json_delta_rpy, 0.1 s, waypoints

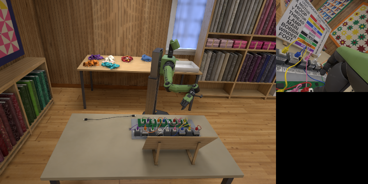R 329 -754 1000, -31 -29 -91, -23 -90 37, 18, tips 15 24 124, 15 70 126, 7 44 74, -10 40 66. Base. Camera 311 -2058 1801, -26 84 -47, 94 33 6

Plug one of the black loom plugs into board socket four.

{"arm": {"position": {"x": -0.9, "y": -1.3, "z": 0.1}, "rotation": {"roll": -0.1, "pitch": -0.4, "yaw": -0.4}, "grip": 0.18, "thumb": {"thumb_x": 0.2, "thumb_y": 0.6, "thumb_z": 0.8}, "index": {"index_x": -0.1, "index_y": 0.2, "index_z": 0.0}, "middle": {"middle_x": -0.1, "middle_y": -0.5, "middle_z": -0.9}, "ring": {"ring_x": -0.1, "ring_y": 0.8, "ring_z": -0.8}}, "base": {"forward": -60.3, "left": -1.8, "turn_left": 3.6}}
